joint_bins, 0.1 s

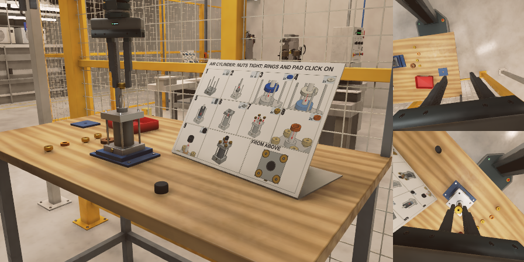R joints 83 51 -85 127 -94 92 -139, 485 -235 1048, 1 0 -100, -56 83 0, 24. L joints 117 57 -93 98 -72 107 -136, 560 383 1296, -1 -1 -100, -1 100 -1, 70. Torso joints 815. Base. Camera -100 -953 1140, 76 60 -24, 62 -79 -1

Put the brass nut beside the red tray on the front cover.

124 129 125 128 122 125 109 0 128 128 128 128 128 128 128 140 128 128 128 128
